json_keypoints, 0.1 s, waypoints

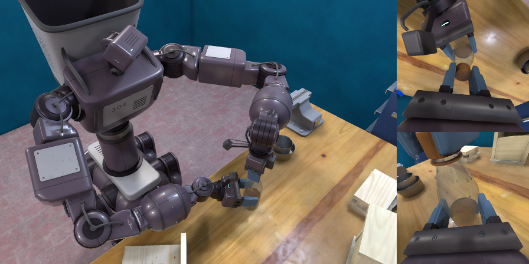R 686 158 69, 61 77 -20, 79 -62 1, 59. L 687 161 172, 1 -1 -100, -31 95 -1, 29. Camera 1006 -371 895, -55 49 -68, 67 74 0
{"right": {"points": [612.7, 65.4, 92.7, 654.5, 182.1, 68.2, 716.6, 133.2, 68.8]}, "left": {"points": [685.7, 162.2, 291.8, 679.3, 184.9, 171.5, 694.5, 138.0, 172.0]}}

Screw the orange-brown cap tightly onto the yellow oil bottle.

{"right": {"points": [614.5, 63.8, 91.5, 659.6, 177.4, 68.4, 711.6, 138.1, 69.0]}, "left": {"points": [686.3, 162.1, 287.6, 681.4, 179.2, 167.6, 691.5, 146.1, 167.5]}}
